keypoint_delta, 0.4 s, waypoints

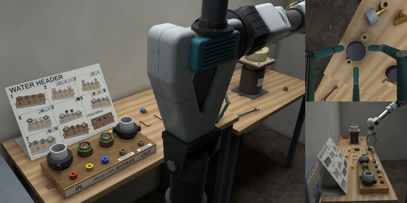R 301 739 1294, 0 100 0, -66 -1 75, 69, tips 0 -41 200, 35 21 199, -36 20 199. Base. Camera 787, 1 47 88, 100 -1 0

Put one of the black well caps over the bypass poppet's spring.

R500528501504499494498502500t500500500i500500500m500500500 B500500500
